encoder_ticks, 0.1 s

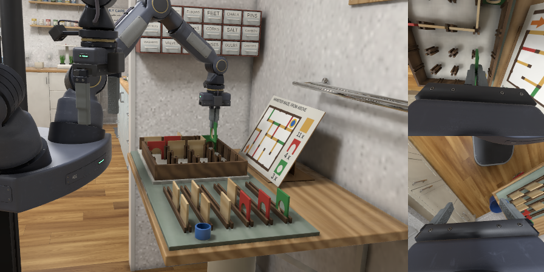R joints -14 -3 -4 118 -21 70 18, 321 -229 1124, 0 0 -100, 0 100 0, 110. L joints 37 32 -11 81 -10 53 -103, 393 565 957, 0 -1 -100, 88 47 0, 5. Torso joints 586. Base. Camera 676 -943 1265, -20 95 -22, 98 22 4
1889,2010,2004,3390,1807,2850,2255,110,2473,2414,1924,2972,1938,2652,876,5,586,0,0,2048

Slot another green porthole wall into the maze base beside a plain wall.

1889,2010,2004,3390,1806,2850,2255,110,2520,2419,1927,2954,1948,2652,828,0,586,0,0,2048
